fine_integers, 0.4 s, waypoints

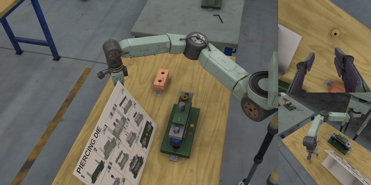R 827 -34 94, -1 0 -100, 50 -86 -1, 50. Base. Camera 392 777 1048, 27 -63 -73, -95 -30 -8
82715,-3430,9430,-30297,-8181,158,5045,0,0,0

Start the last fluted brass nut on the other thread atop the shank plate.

88875,-4083,4066,-28763,-12630,-24,5044,-17,-8,1
